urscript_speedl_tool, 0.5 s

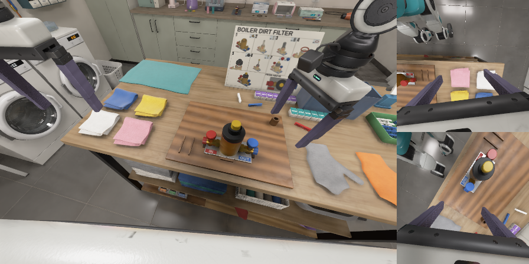R 258 300 258, -1 100 0, -20 -1 98, 117. L -320 227 263, 0 100 0, -100 0 6, 128. Camera 488, 0 79 61, 100 0 0

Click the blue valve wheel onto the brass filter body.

speedl(in_tool([-0.105, -0.034, -0.066, 0.00, 0.00, 0.00]), a=5) # right
rq_move(0) # right
speedl(in_tool([0.000, 0.000, 0.000, 0.00, 0.00, 0.00]), a=5) # left
rq_move(0) # left
